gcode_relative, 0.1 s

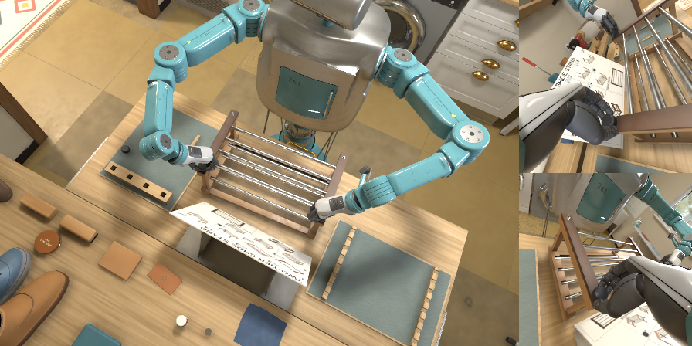R 513 -198 200, -1 0 -100, -57 82 1, 19, tips 14 29 124, 24 64 125, 6 62 124. L 511 202 200, 0 1 -100, -51 86 1, 20, tips 16 -29 124, 24 -63 125, 6 -65 125. Base. Camera 950 121 1271, -41 -12 -90, -39 92 5

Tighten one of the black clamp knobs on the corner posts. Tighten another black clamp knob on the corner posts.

T1 G91 G1 X0.4 Y-0.4 Z-0.1 A0.0 B-0.1 C-3.0 S4.4
T2 G91 G1 X-0.1 Y0.2 Z-0.9 A-0.1 B0.0 C-3.1 S5.1
